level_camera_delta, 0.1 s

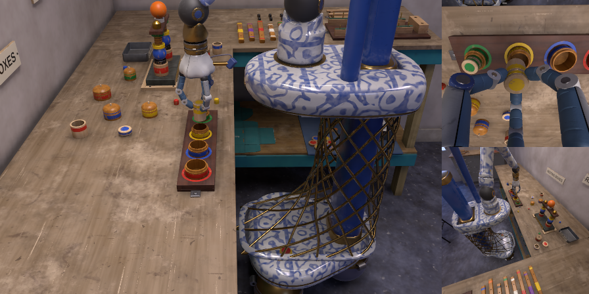R -71 565 1072, 1 100 0, -52 0 -85, 26, tips 0 -20 144, 19 12 145, -18 11 145. Base. Camera 1517, -1 55 83, 100 2 0

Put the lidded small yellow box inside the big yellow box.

R500508494499500500501t500533478i459475463m540476463 B500500500
